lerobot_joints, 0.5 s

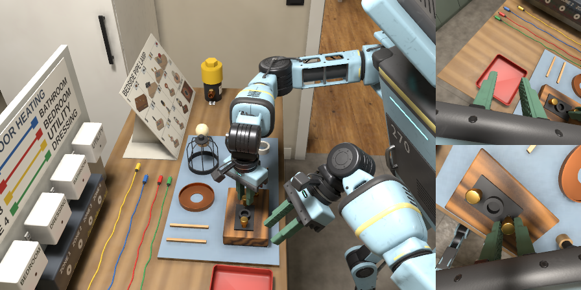R joints 102 17 -86 84 83 -92 -152, 518 -52 100, -1 0 -100, 62 -78 0, 19. L joints 108 45 -79 129 -130 95 84, 506 178 240, 71 6 -71, 8 -100 0, 35. Torso joints 462. Base. Camera 680 700 927, -10 -76 -64, -99 16 -4
{"right_j1.pos": 102.5, "right_j2.pos": 17.0, "right_j3.pos": -85.5, "right_j4.pos": 83.6, "right_j5.pos": 83.5, "right_j6.pos": -91.9, "right_j7.pos": -152.3, "right_grip.pos": 18, "left_j1.pos": 108.2, "left_j2.pos": 44.7, "left_j3.pos": -79.3, "left_j4.pos": 129.0, "left_j5.pos": -129.8, "left_j6.pos": 95.3, "left_j7.pos": 83.8, "left_grip.pos": 32, "t1.pos": 461.9, "forward.pos": 0.0, "left.pos": 0.0, "turn_left.pos": 0.0}

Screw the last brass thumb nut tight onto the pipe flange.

{"right_j1.pos": 101.4, "right_j2.pos": 16.9, "right_j3.pos": -86.0, "right_j4.pos": 83.3, "right_j5.pos": 82.5, "right_j6.pos": -90.9, "right_j7.pos": -152.5, "right_grip.pos": 8, "left_j1.pos": 108.2, "left_j2.pos": 44.7, "left_j3.pos": -79.3, "left_j4.pos": 128.9, "left_j5.pos": -129.8, "left_j6.pos": 95.3, "left_j7.pos": 83.8, "left_grip.pos": 32, "t1.pos": 461.9, "forward.pos": 0.0, "left.pos": 0.1, "turn_left.pos": 0.0}
